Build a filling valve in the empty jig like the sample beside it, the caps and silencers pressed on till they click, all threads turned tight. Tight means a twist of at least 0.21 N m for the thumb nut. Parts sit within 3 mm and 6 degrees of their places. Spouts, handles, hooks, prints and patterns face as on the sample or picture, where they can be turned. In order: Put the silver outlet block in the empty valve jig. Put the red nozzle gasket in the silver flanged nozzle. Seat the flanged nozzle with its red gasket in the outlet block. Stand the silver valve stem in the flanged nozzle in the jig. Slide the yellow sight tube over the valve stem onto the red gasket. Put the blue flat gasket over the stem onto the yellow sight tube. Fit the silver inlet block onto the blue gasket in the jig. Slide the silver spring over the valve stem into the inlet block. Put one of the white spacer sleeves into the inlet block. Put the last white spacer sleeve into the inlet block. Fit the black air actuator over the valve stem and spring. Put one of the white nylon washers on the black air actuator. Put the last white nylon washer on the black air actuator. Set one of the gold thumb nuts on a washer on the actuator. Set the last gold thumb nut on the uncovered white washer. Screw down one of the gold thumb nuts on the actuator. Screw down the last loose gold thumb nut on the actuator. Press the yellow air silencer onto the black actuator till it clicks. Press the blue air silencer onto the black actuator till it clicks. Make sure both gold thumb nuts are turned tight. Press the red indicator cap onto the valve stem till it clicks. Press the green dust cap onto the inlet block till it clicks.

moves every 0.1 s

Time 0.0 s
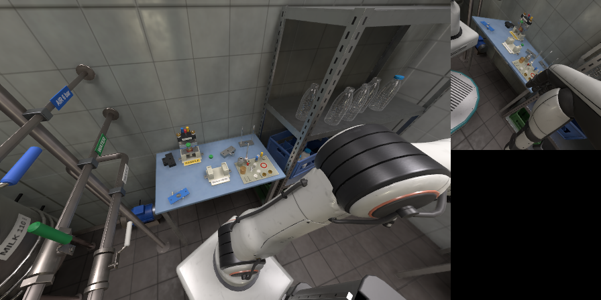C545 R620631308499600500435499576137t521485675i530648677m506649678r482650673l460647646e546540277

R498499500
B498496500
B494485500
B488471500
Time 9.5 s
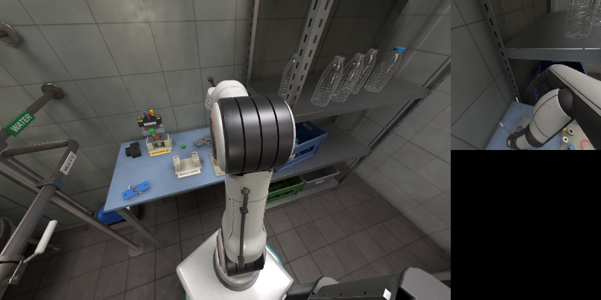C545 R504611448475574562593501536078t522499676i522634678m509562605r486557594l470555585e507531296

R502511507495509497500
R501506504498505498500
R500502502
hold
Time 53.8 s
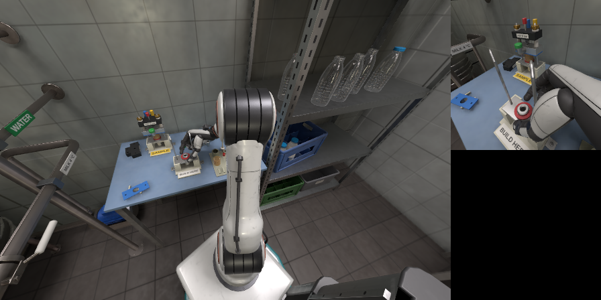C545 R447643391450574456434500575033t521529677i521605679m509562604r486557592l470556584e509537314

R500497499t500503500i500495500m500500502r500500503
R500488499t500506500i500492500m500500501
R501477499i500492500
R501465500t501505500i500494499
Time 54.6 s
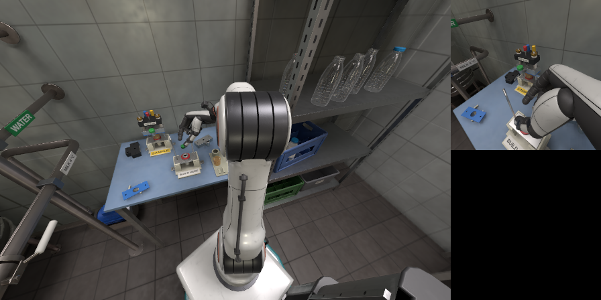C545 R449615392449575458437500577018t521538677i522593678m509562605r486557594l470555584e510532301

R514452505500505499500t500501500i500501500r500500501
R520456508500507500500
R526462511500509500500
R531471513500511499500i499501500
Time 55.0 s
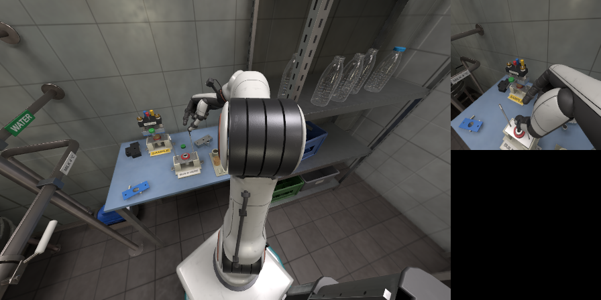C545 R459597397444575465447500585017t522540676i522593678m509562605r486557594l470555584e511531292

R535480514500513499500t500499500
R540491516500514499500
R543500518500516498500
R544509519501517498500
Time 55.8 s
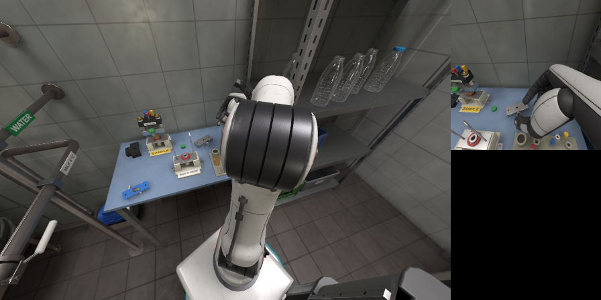C545 R494603413437578494491500600018t521539676i521594678m509562605r486557594l470555584e512530289

R528527511501511498500
R518524508500508498500
R508519504500505498500i501500500m499500500
R503512501
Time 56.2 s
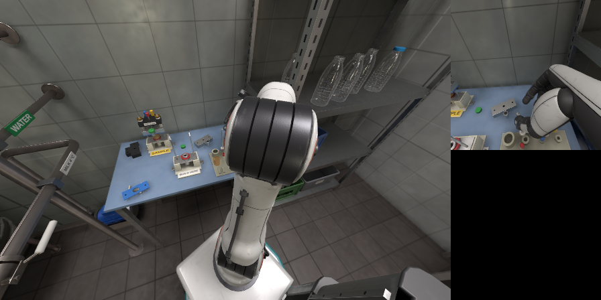C545 R501612417438579500501500600018t521539676i522594678m509562605r486557594l470555584e514531291

hold
hold
hold
hold
hold
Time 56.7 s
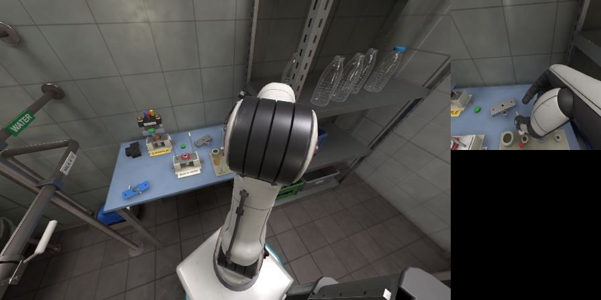C545 R501613417439579500501500600018t521539676i523594678m508562605r486557594l470555584e514531291

R499500500
hold
hold
hold
R493507499t500504500i500497500
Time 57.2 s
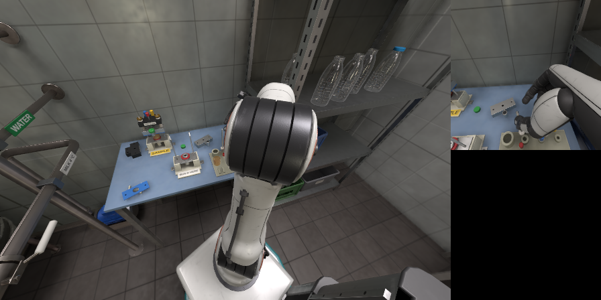C545 R501613417439579500501500600018t521539676i523593678m508562605r486557594l470555584e514531291

R487515499
R488524499t500504500i500497500m499500500
R493530500t500503500i500497500
R498533500t500501500i500499500r500500499
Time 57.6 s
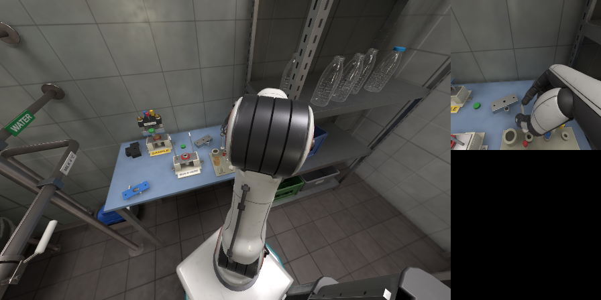C545 R497625417439579500501501600011t522544676i523590678m507562605r486557594l470555584e514531294

R499534499500500501500t500506498i501494498m500500497r500500497l500500498
R500534499t499499500i501500500m499500500r500500499l500500501
R500534499t500504499i501496499m499500499r500500499l500500499
R500530499t500508498i501492498m499500496r500501496l501501497
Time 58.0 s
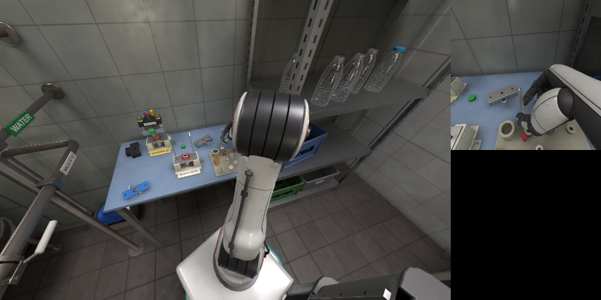C545 R497640417438578499500501600006t522547675i525586677m507562604r486557592l470556584e516533301

R500527499t501512497i502488497r500500496
R500520500m500500495r500500496l501501496
R500514499t499492502i498508502m500500505r500500504l500499504
R500508499t500497501i498504501m501500504r500500503l500499503
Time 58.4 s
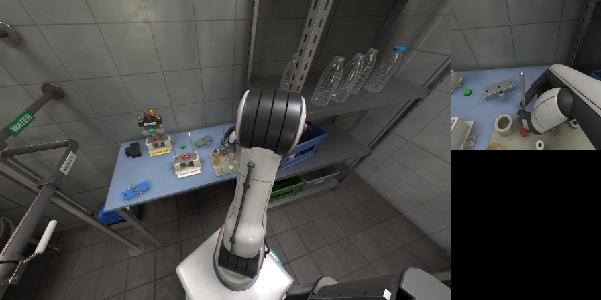C545 R497648417438579500500501600001t522550675i525583676m507562602r486557591l470556583e518534307

Rt500502500i499498500m501500498r500501498l500501498
Rt500495502i499504502m500500502r500500502l500500501
Rm500500503
Rm500500503r500500503l500500503
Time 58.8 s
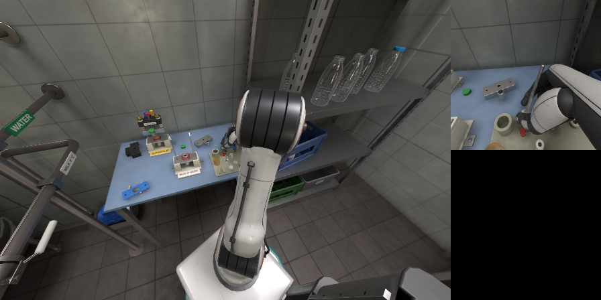C545 R497649417438579500501501600008t521546677i524588679m507562604r486557593l470556584e518535307

Ri499501500m500500502r500500501l500500501
Rm501500501
R500499500501500499500i499500500
R501500500502500498500
R501500500503500497500i499500500
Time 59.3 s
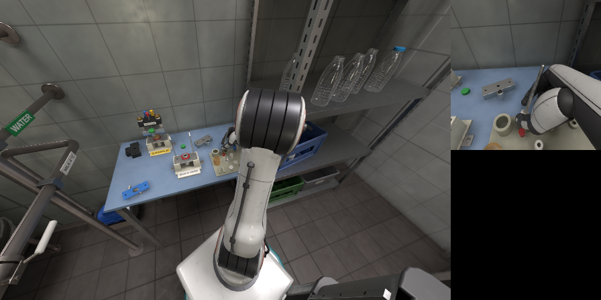C545 R497649417440580501501499600010t521544677i523589679m509561605r486557594l469556584e518534307

R502500501503500496500
R502500502504500495500
R502500502505499495500
R502499501504499495500
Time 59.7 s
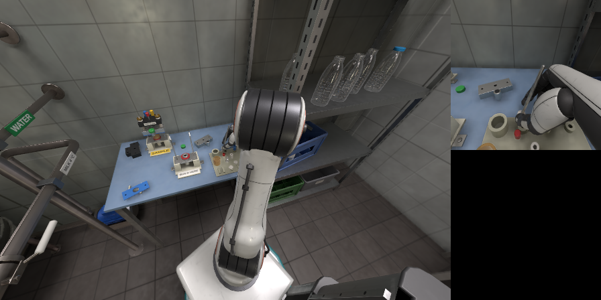C545 R499649418446584506499493600009t521544677i522588679m509561605r486557594l469556584e517534306

R502499501504500496500
hold
hold
hold
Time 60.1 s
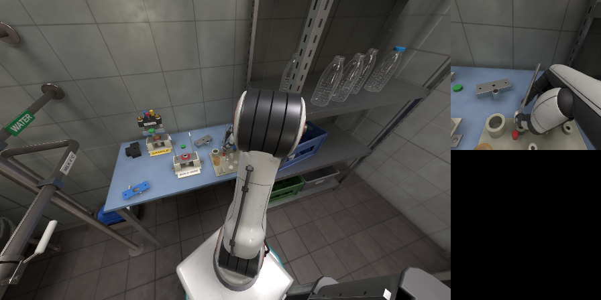C545 R499649419448585508499490599010t521544677i522589679m509561605r486557594l469556584e517534305

hold
hold
hold
hold
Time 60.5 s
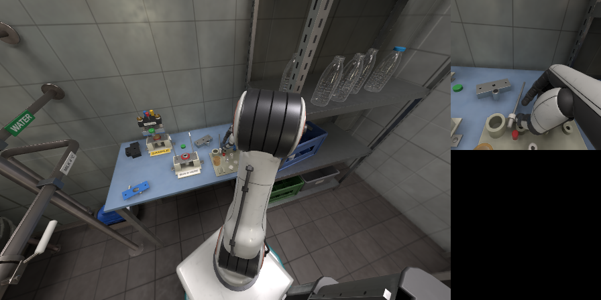C545 R499649419448585508499490599010t521544677i522589679m509561605r486557594l469556584e517534305

hold
hold
hold
R500499499500500499500t500501500
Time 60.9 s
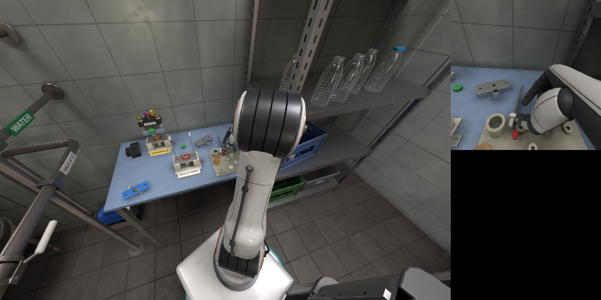C545 R499649419448585508499490599009t521544677i522589679m509561605r486557594l469556584e517534305

R499494499498502498500t500498500i499502500
R497490500497505497500
R497491501495509495500
R496495501493512494500i500501500
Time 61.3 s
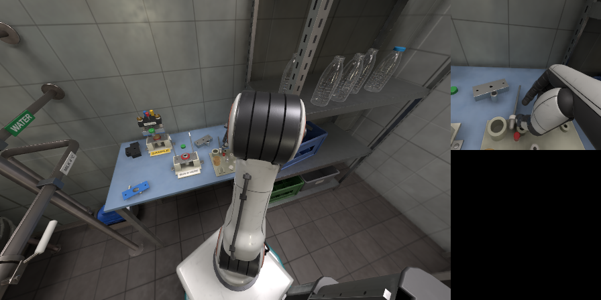C545 R498647419453588508509496600012t521543677i522590679m509562605r486557594l469556584e514532300

R496496501494512493500
R496497501495510494500m499500500
R497498501495508495500
R498498501496507495500
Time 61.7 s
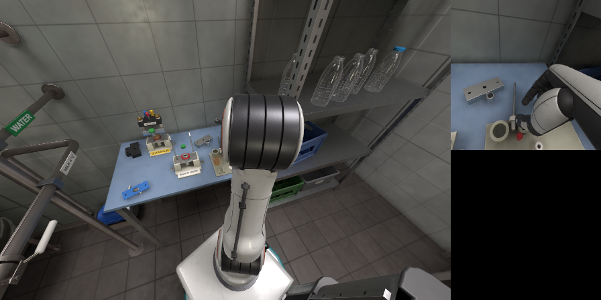C545 R498646420462592506523503597012t521543677i522590678m508562606r486557594l469556584e512531296

R497498500496507496500i500501500
R497499500496507496500
R498500501496508496500i501501500
R498499501496508496500m499500500
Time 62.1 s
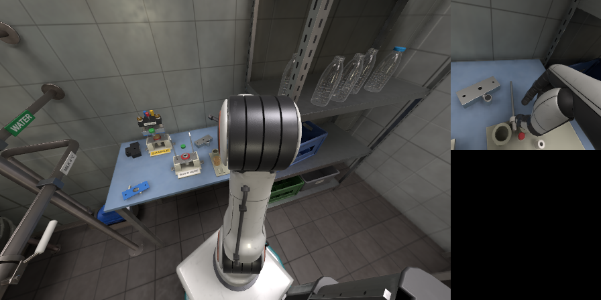C545 R497646420468595505534507594012t521543677i523590678m508562606r486557594l469556584e510531295

R497499501495508495500
R497499501494509494500m499500500
R497500501493511494500i500501500m499500500
R497500502492514492500
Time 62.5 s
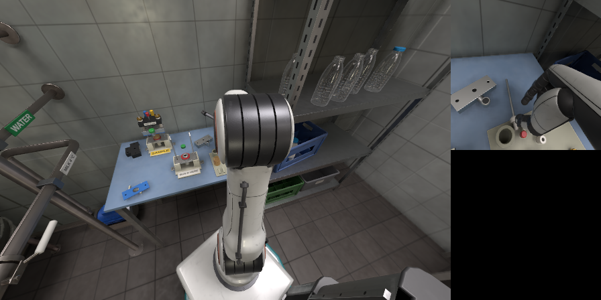C545 R496646420476597500549512587012t521543677i524590678m507562606r486557594l469556584e509532297

R496500503490517490500i501501500m499500500
R494500504488520488500
R493501505487522487500i501501500m499500499
R493502505486523487500i501501500
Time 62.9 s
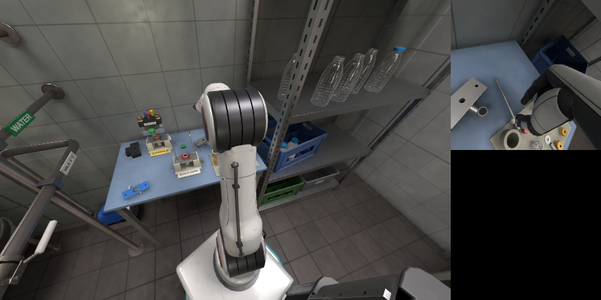C545 R494646422492599488575514565012t521543677i526590678m506562606r486557594l469556584e503535309

R494503504485523487500m499499500
R494504504486522488500m499499500
R494505504486522488500i500501500
R495507503486520489500m499500499
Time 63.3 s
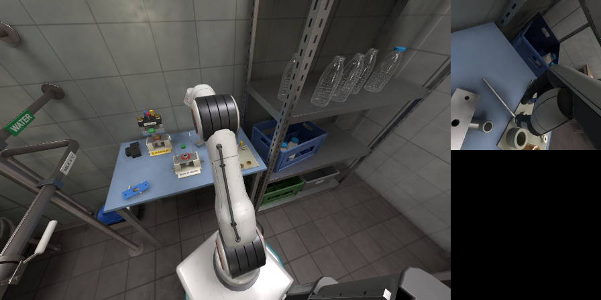C545 R493647423503596471594507533012t521543677i526590678m505562606r486557594l469556584e494547330

R495508503487519490500i501501500
R496510501490515492500m499500500
R497513500493510495500m499500500
R498511499495505498500m499500500
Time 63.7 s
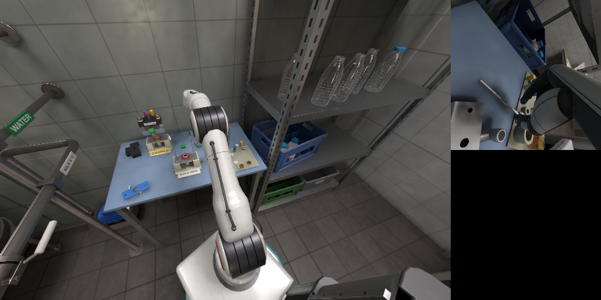C545 R491651424506591459599499514012t521543677i528590678m504562606r486557594l469556585e488563345

Rm499500500
R500501498i500501500m499500500
Ri501501500m498500500
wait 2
Ri500501500m499500500
R501499499m498500500
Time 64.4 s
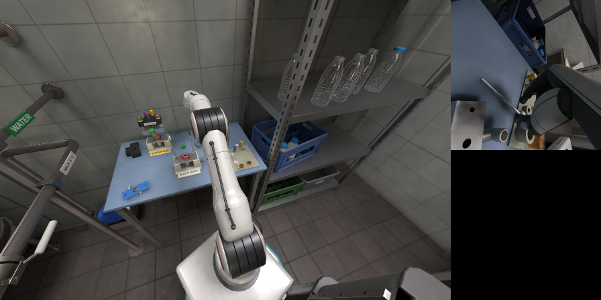C545 R491652423506590457599500513013t521543677i529590678m502562606r486557594l469556585e488565347

Ri501500500
hold
Rm498500500
hold
R500500498
R500507498
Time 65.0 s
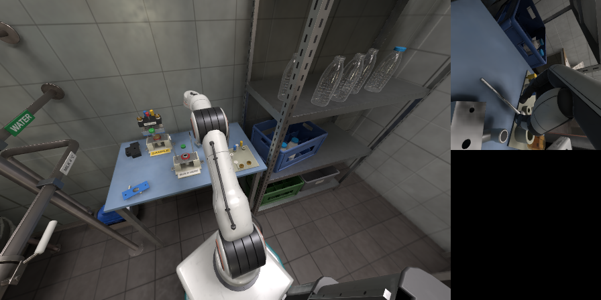C545 R492652423506590457599500513012t521543677i531590678m501562606r486558594l469556585e488565347

R500513499r499500500
R500514499
R500510499
R500505499l501500500
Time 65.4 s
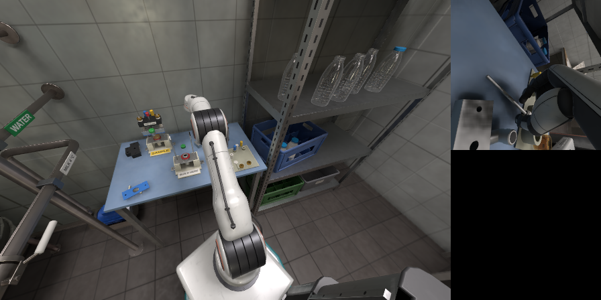C545 R491658423506590457599500513012t521543677i531590678m501562606r485558594l469556585e487566348

hold
R500502499i498501501
Ri497501501
Rt500504500i497505500m500501500
R500500498t500506500i499500500m500501500
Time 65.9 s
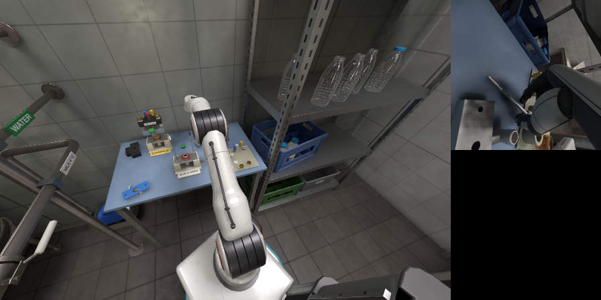C545 R491658424506590457599500513010t521545677i530590678m501562605r485558594l470556585e487566348

R501499498t500506500i500501500r499500500
Rt500506499i500502500
Rt500505500i499501500
Rt500504500i499502500
